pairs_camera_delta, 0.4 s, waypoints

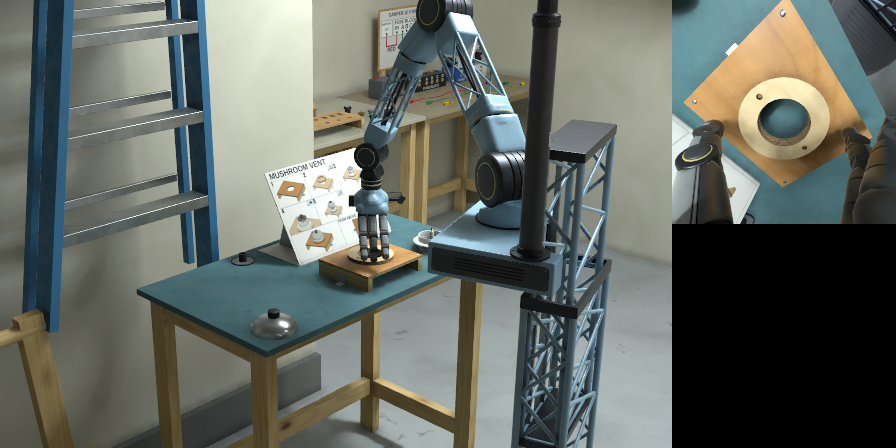R 102 59 2893, 0 94 34, 7 34 -94, 152, tips 0 -94 175, 30 125 157, 0 92 178, -30 121 161. Camera 1989, 0 -94 -34

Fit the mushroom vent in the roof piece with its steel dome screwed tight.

position x=+0 y=-9 z=-3 rotation rx=+0.0 ry=+0.6 rz=-0.1 grip=-1 thumb thumb_x=+0 thumb_y=+1 thumb_z=+0 index index_x=+0 index_y=-1 index_z=+0 middle middle_x=+0 middle_y=-1 middle_z=+1 ring ring_x=+0 ring_y=+2 ring_z=-2
